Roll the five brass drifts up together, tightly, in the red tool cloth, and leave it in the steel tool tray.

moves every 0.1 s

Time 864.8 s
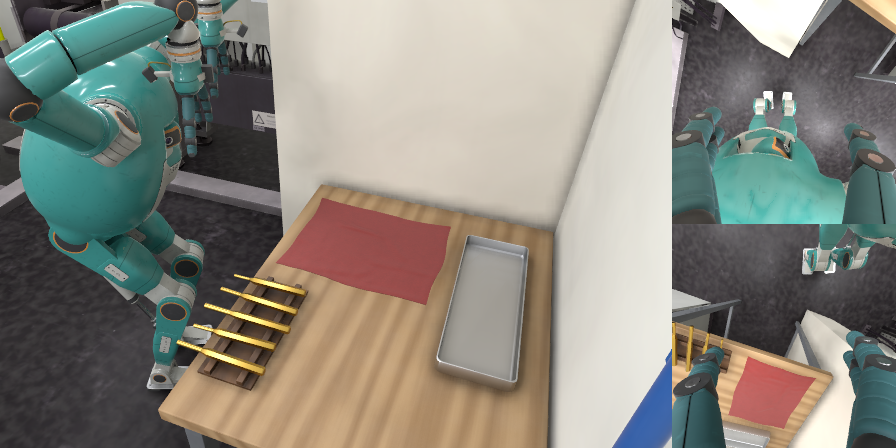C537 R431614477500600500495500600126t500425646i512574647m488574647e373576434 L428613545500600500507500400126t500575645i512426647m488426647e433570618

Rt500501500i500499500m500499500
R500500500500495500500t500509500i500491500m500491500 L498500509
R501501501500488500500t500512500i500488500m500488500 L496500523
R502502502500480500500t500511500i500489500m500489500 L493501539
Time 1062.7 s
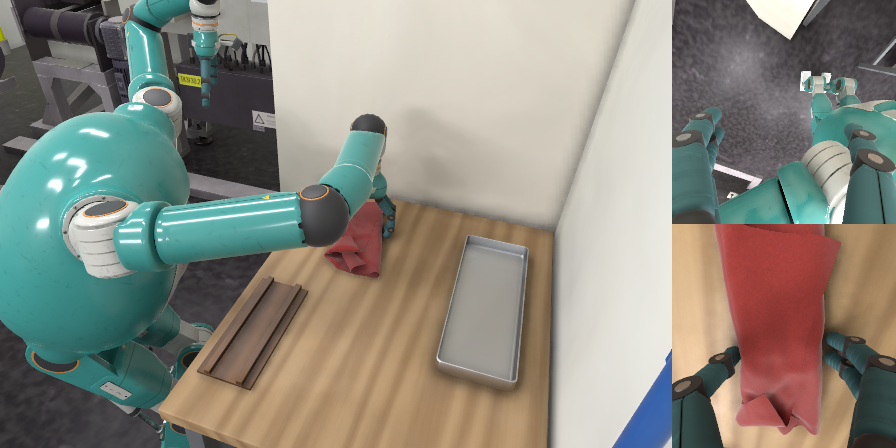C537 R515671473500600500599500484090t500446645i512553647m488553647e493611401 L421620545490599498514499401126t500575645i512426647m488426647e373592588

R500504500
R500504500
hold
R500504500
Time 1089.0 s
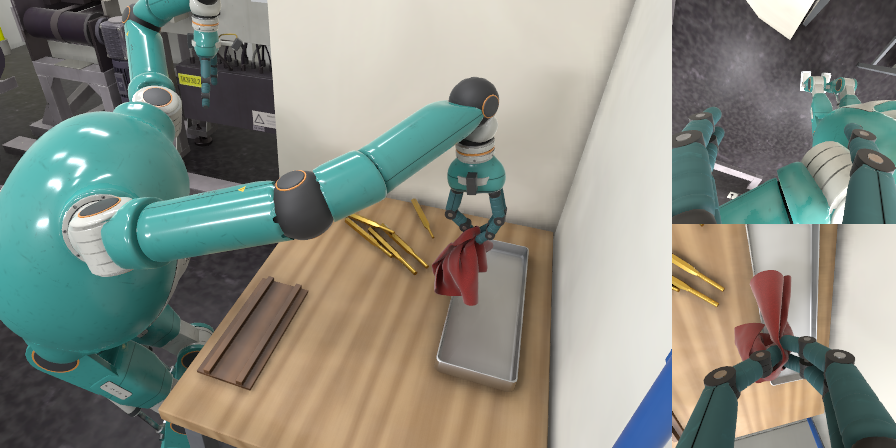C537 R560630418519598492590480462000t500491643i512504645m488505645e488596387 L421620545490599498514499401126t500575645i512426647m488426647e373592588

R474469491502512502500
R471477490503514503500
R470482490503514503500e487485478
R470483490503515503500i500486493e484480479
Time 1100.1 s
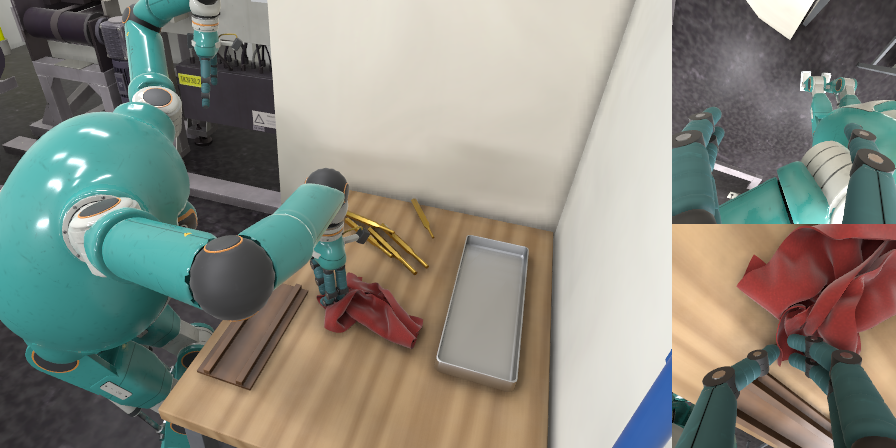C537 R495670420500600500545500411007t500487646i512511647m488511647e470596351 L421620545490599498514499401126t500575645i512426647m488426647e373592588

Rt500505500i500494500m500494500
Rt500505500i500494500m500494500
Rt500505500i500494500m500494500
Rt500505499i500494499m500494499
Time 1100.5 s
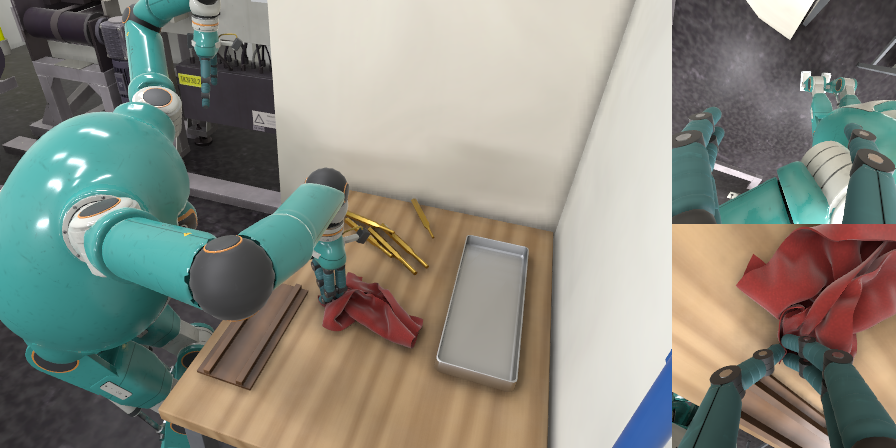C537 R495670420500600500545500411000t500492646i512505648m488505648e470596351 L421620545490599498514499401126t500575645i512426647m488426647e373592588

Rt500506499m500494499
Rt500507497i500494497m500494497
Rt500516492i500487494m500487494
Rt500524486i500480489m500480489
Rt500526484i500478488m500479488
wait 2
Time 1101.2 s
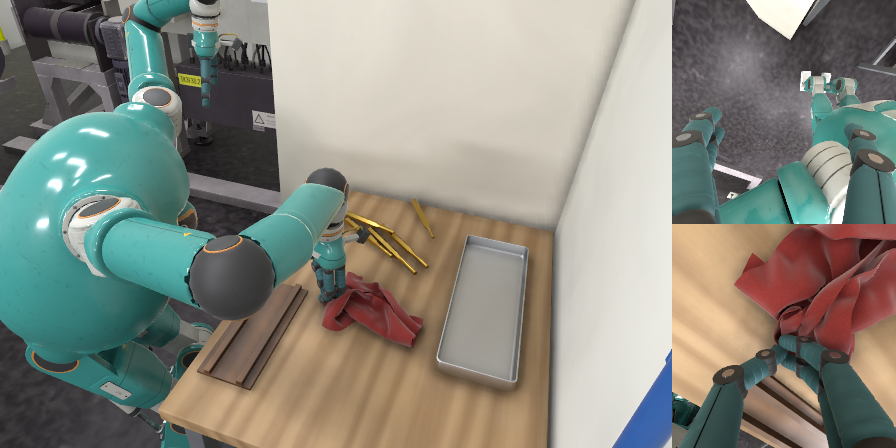C537 R495670420500600500545500411000t500495645i512503647m488503647e470596351 L421620545490599498514499401126t500575645i512426647m488426647e373592588

hold
R498492498500499500500
R496482496500497500500
R495474494500496500500e489488495
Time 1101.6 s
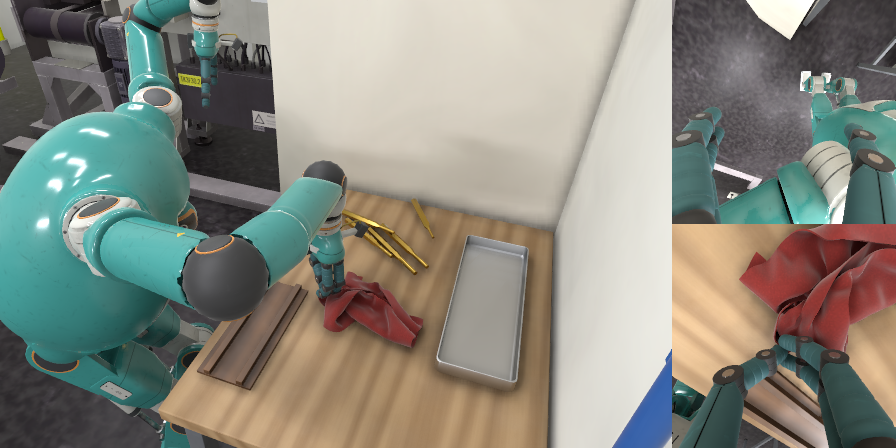C537 R494665419500600500548500412000t500495645i512503647m488502646e468595350 L421620545490599498514499401126t500575645i512426647m488426647e373592588

R496470493499495499500t500523486e488488494
R497466491498494498500e489490495
R499462489496492497500m500482490
R502461488493491494500
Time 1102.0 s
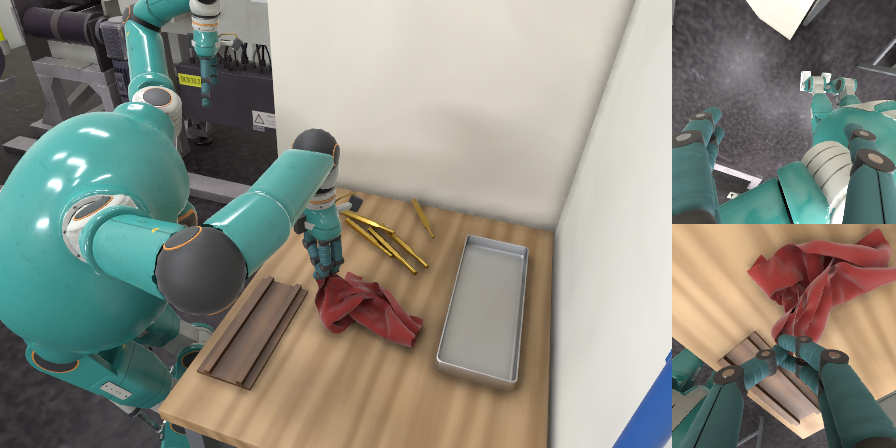C537 R493649414505600496557494418000t500495645i512502647m488501646e463590347 L421620545490599498514499401126t500575645i512426647m488426647e373592588

R504462486491490492500
R505462486490490491500
R506463486490490490500
R506463485490489490500e491488500
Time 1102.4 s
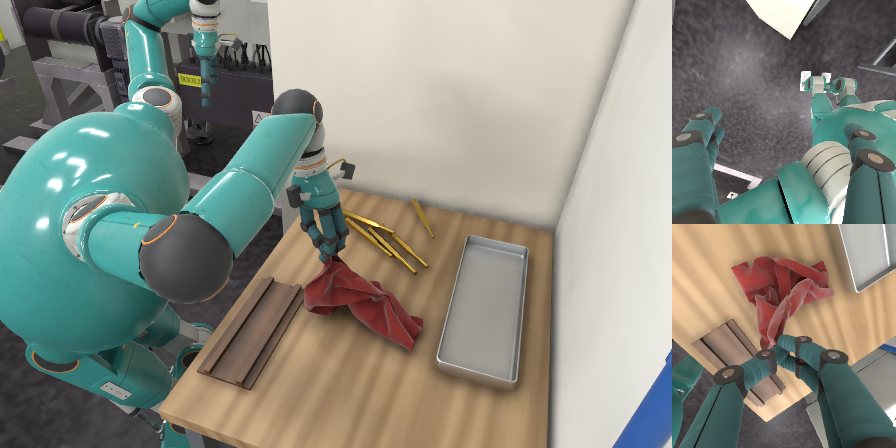C537 R496634409519597485565476428000t500495645i512502647m488501646e460586347 L421620545490599498514499401126t500575645i512426647m488426647e373592588

R506464485490489491500
R506464486490490491500
R506463486490490490500
R505461486490491489500
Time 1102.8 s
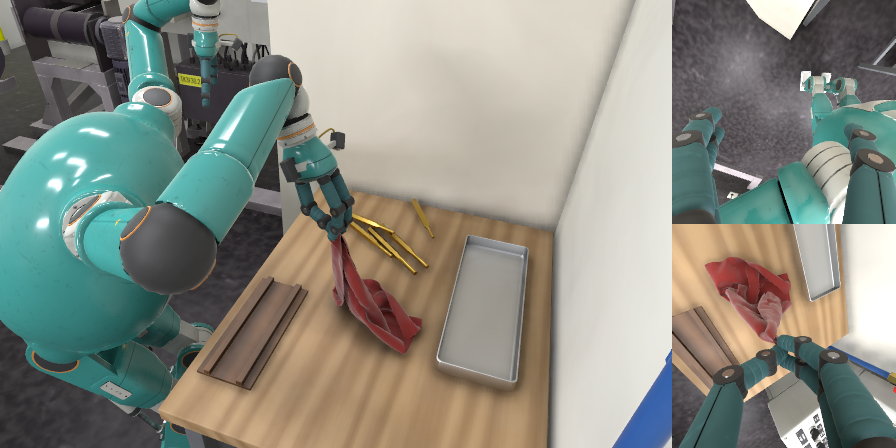C537 R499615401538589475571454447000t500495645i512501646m488501646e456582346 L421620545490599498514499401126t500575645i512426647m488426647e373592588

R505459488490492488500
R505457490490492488500e491489501
R505455492491493487500i500482490e491488502
R505454494492494486500e490488502
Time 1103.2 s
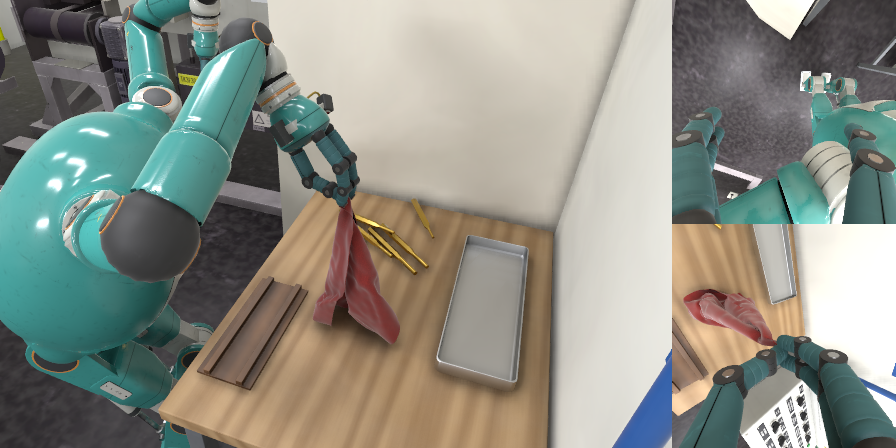C537 R502595397558575469565434462000t500495645i512501646m488501646e452578346 L421620545490599498514499401126t500575645i512426647m488426647e373592588

R505453495492495485500e489487502
R505453494492496485500e489488502
R505454495493495485500
R506456495493495485500
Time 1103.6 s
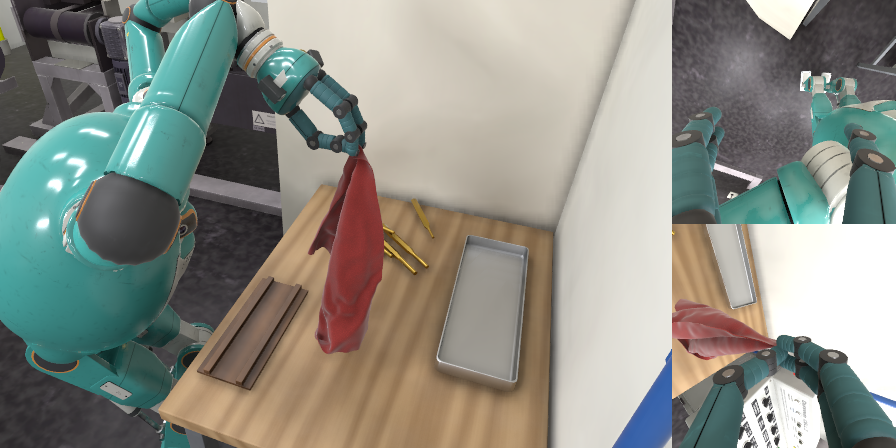C537 R505574394575557466551418475000t500495645i512500646m488501646e448573347 L421620545490599498514499401126t500575645i512426647m488426647e373592588

R505458495493495486500
R503466496494497490500
R501477498496498493500
R501489499498499496500
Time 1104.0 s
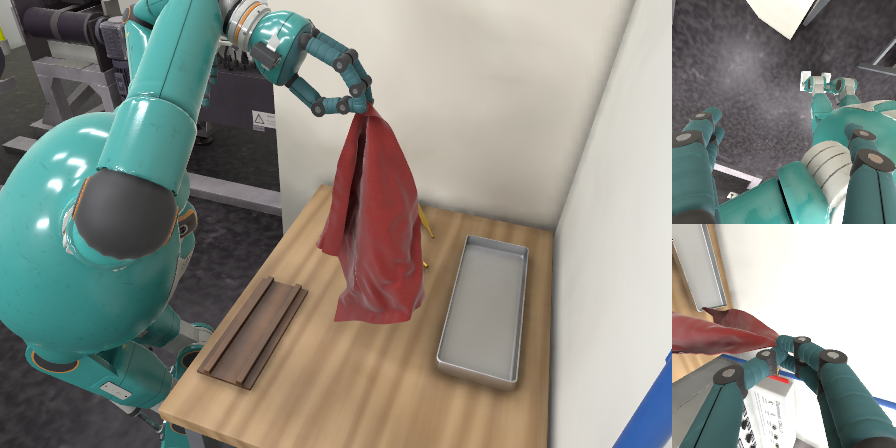C537 R506560393584543466540410484000t500497644i512500646m488496644e447572348 L421620545490599498514499401126t500575645i512426647m488426647e373592588

hold
R500500500m500490494
hold
hold
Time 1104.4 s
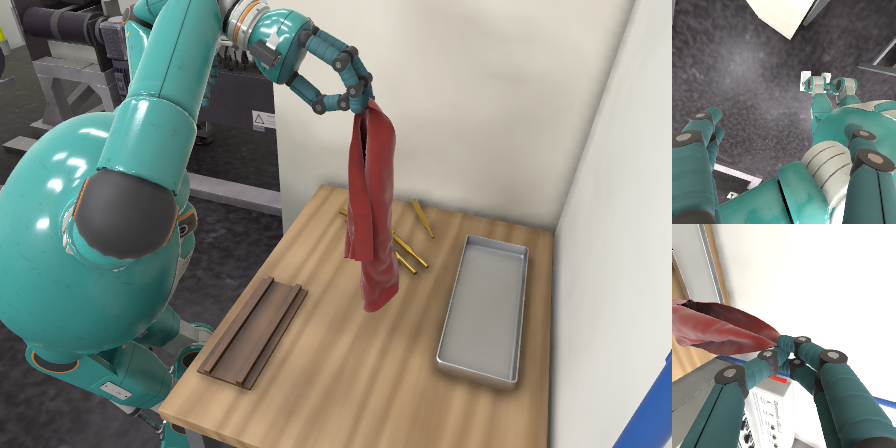C537 R506560393584543466539410484000t500497644i512500646m488494643e447572348 L421620545490599498514499401126t500575645i512426647m488426647e373592588

hold
hold
hold
hold
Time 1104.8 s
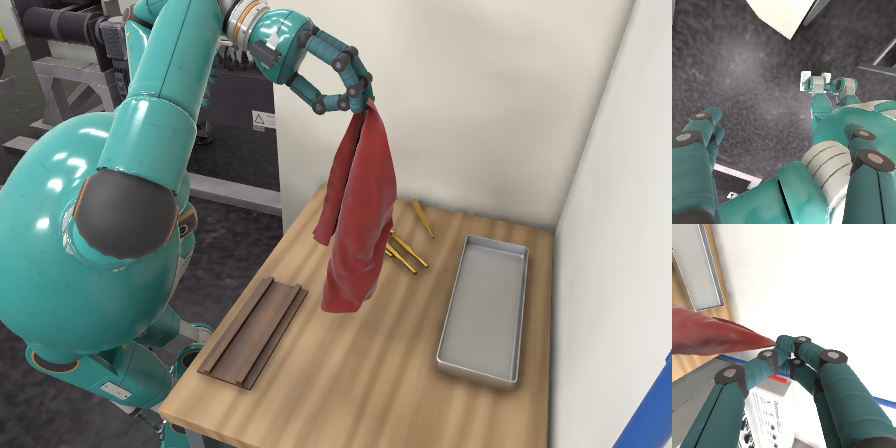C537 R506560393584543466539410484000t500497644i512500646m488494643e447572348 L421620545490599498514499401126t500575645i512426647m488426647e373592588

hold
hold
hold
hold
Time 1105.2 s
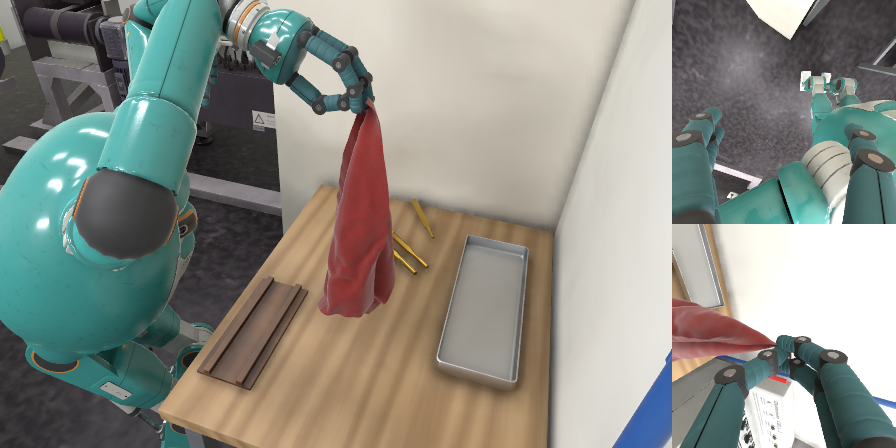C537 R506560393584543466539410484000t500497644i512500646m488494643e447572348 L421620545490599498514499401126t500575645i512426647m488426647e373592588

hold
hold
hold
hold
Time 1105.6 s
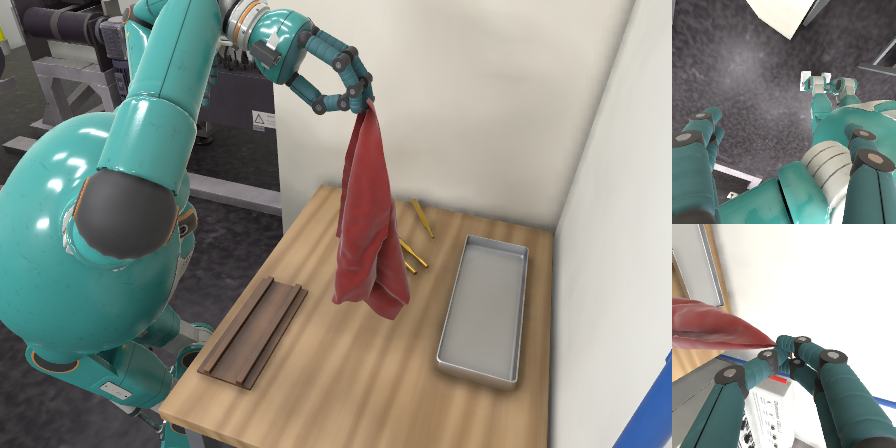C537 R506560393584543466539410484000t500497644i512500646m488494643e447572348 L421620545490599498514499401126t500575645i512426647m488426647e373592588

hold
hold
hold
hold
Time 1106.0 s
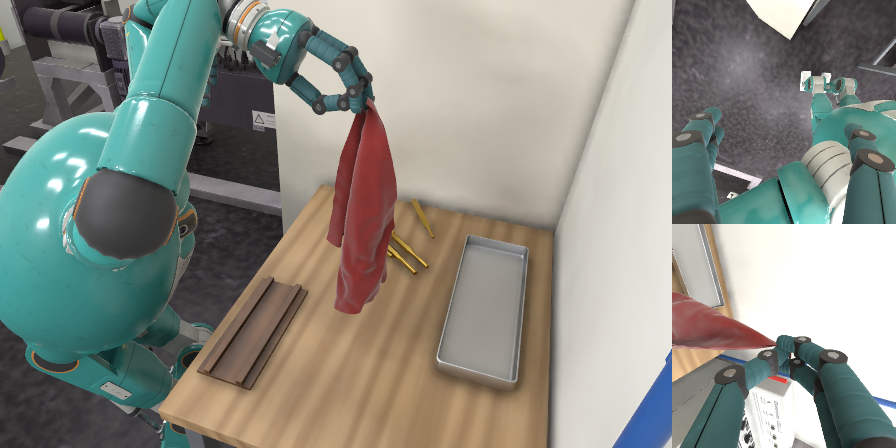C537 R506560393584543466539410484000t500497644i512500646m488494643e447572348 L421620545490599498514499401126t500575645i512426647m488426647e373592588

hold
hold
hold
hold
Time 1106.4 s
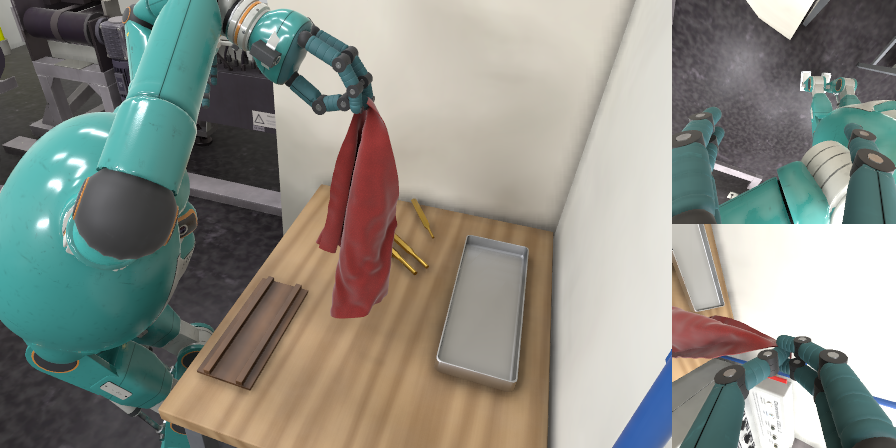C537 R506560393584543466539410484000t500497644i512500646m488494643e447572348 L421620545490599498514499401126t500575645i512426647m488426647e373592588

hold
hold
hold
hold
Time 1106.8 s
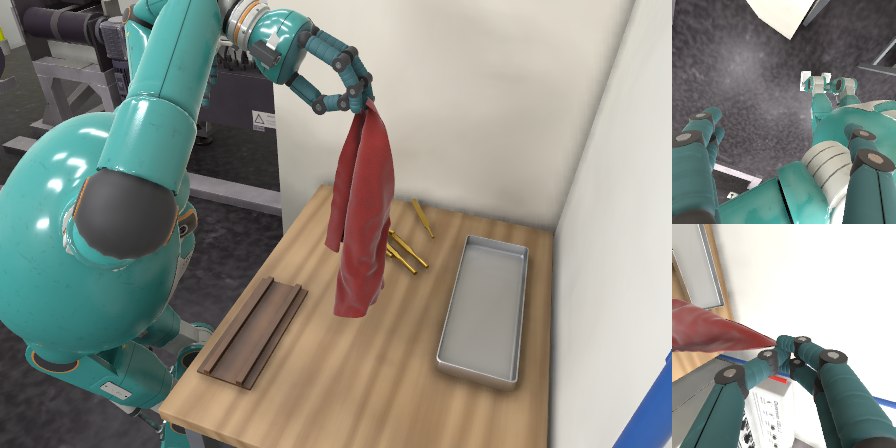C537 R506560393584543466539410484000t500497644i512500646m488494643e447572348 L421620545490599498514499401126t500575645i512426647m488426647e373592588

hold
hold
hold
hold
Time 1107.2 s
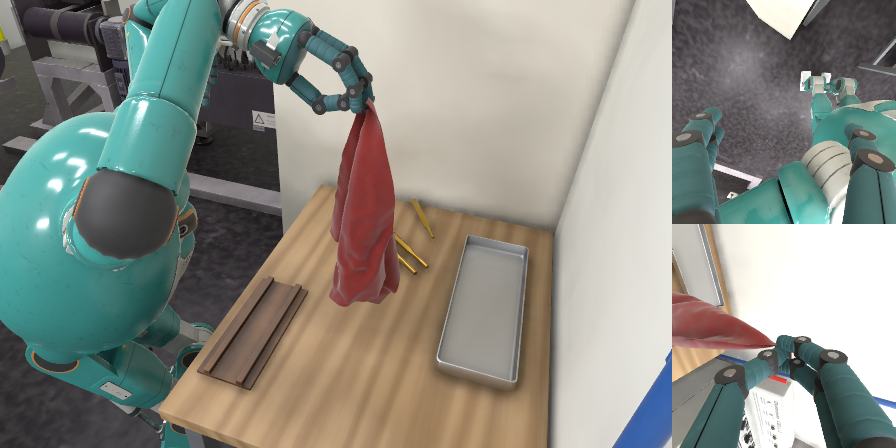C537 R506560393584543466539410484000t500497644i512500646m488494643e447572348 L421620545490599498514499401126t500575645i512426647m488426647e373592588

hold
hold
hold
hold
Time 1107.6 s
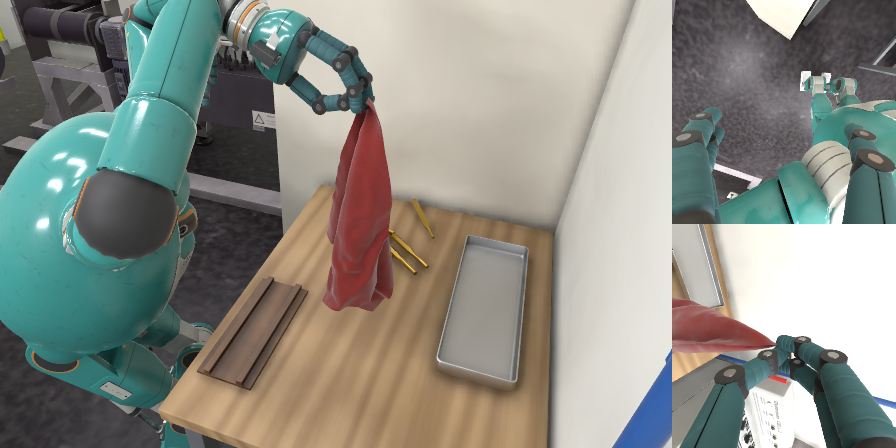C537 R506560393584543466539410484000t500497644i512500646m488494643e447572348 L421620545490599498514499401126t500575645i512426647m488426647e373592588

hold
hold
hold
hold
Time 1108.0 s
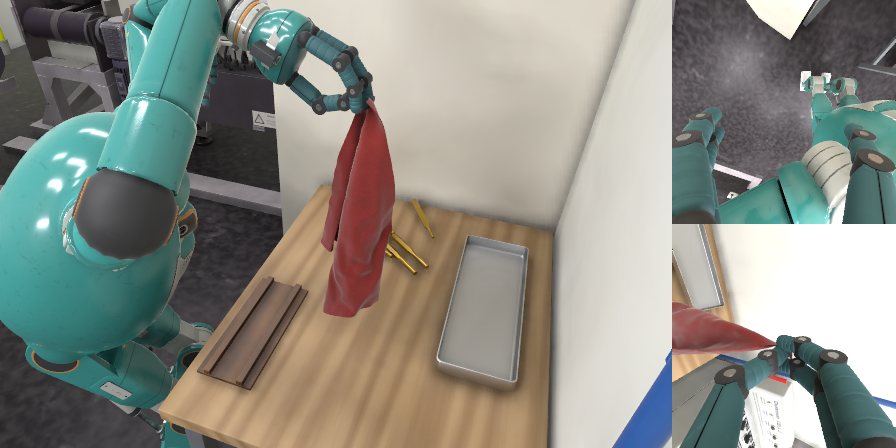C537 R506560393584543466539410484000t500497644i512500646m488494643e447572348 L421620545490599498514499401126t500575645i512426647m488426647e373592588

hold
hold
hold
hold
